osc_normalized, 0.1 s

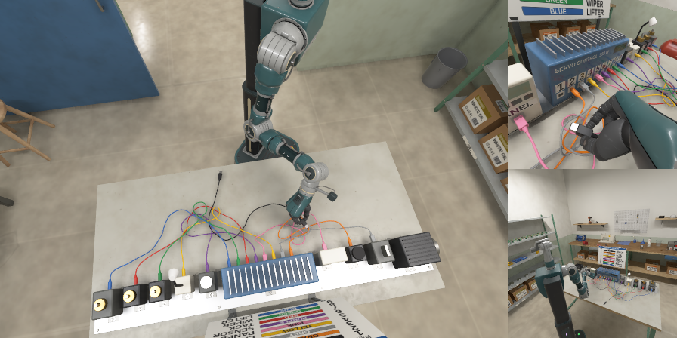R 388 -486 90, 38 -16 -91, -40 -92 -1, 5, tips 16 31 125, 16 57 125, 7 45 63, -11 43 56, -22 42 51. Base. Camera 330 -775 1142, -19 34 -92, 86 51 1

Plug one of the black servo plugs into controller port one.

[0.005, -0.050, -0.005, 0.000, -0.001, -0.108, 1.00, 0.000, 0.000, 0.000, 0.000, 0.000, 0.000, 0.000, 0.000, 0.000, 0.000, 0.000, 0.000, 0.000, 0.000, 0.000, 0.000, 0.000, 0.000]
